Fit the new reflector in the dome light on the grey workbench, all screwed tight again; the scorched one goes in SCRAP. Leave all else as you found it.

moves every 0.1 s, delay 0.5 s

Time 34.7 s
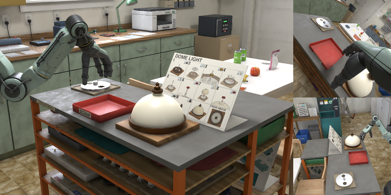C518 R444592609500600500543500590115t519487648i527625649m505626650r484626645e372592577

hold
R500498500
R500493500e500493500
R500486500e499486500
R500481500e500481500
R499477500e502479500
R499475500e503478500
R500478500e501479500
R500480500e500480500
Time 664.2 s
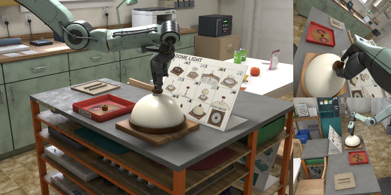C518 R511597599500600500468500595018t520530648i520582650m508552589r487548580e440539580

R500500501499515500500t501511497i502489496m500499496r500500496
R501500500500527500500t501513497i501488496
R500500499501533500500t501514497m500500496r500500496
R500500499500536500500i501489497m500500496r500500497
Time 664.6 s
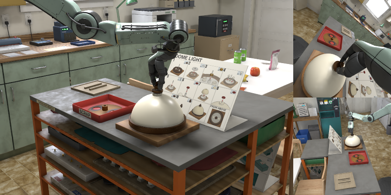C518 R511597599500600500453500588011t520534649i521576651m508553590r487548580e445533581

R500500499500539500500m500500496r500500497
R500500500500540499500t502512497m500500496r500500497
R500500500500540499500
R500500500500539499500m500500496r500501497
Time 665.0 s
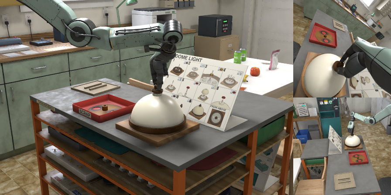C518 R511597600500600500486500599009t519535648i521574650m508552586r487548576e435544579

R500500500500538499500
R500500500500538500500m500500497r500501497
R500500500500537500500
R500500500500535499500m500501498r500501498
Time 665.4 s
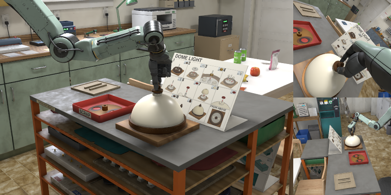C518 R511597599499600500546501589009t519536648i521575650m508552581r487548572e419558580

R500500500499533500500
R500501500499533500500
R500501500499533500500t503511497m500501499r500502499
R499500500499533500500
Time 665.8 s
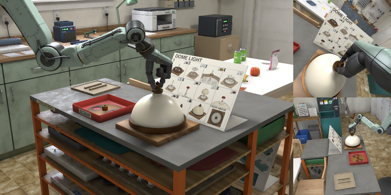C518 R511597599500600501591500542009t519536648i521575650m508552577r487549569e406565585

R499500500499533500500
R500501500499534501500
R500500500499534501500
R499500501499535501500
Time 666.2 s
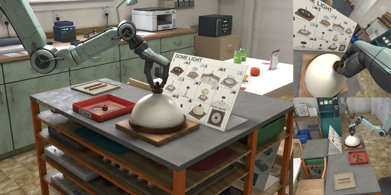C518 R511597599500600501600500499009t519536648i521575650m508553576r487551568e400568590

R500501501499537501500
R500501501500538501500
R499500500500540501500
R499500501499541501500
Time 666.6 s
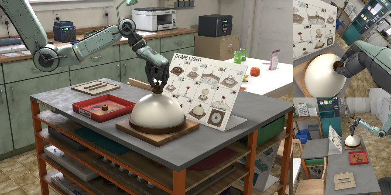C518 R511597599501600501582500443010t520536648i521575650m508554575r487552567e402566595

R500500502499534502500t500507498i501493498
R500500500500518502500t500501500i500499500
R500500500500506501500t500499500i500501500
Rt501499500
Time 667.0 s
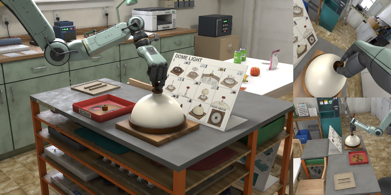C518 R511597599501600501535500406010t520535648i521574650m508554575r487552567e413560601

Rt501499500i500501500
Rt501499500i500501500
Rt501496500i499504500
Rt500493500i498509499m500499506r500498505
